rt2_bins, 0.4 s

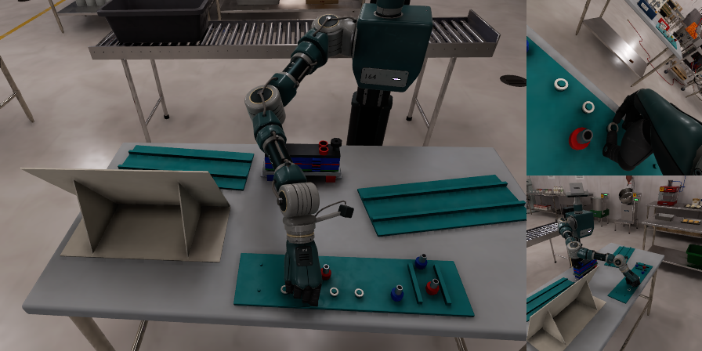R 742 -74 14, -1 0 -100, 94 34 -1, 6, tips 18 31 106, 18 60 108, 6 44 73, -10 40 65, -22 39 59. Base. Camera 1182 -19 751, -71 -24 -66, -29 96 -4

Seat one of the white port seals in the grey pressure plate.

0 121 125 138 128 128 130 255 128 129 128 128 127 128 128 128 126 128 128 126 128 129 126 128 128 128
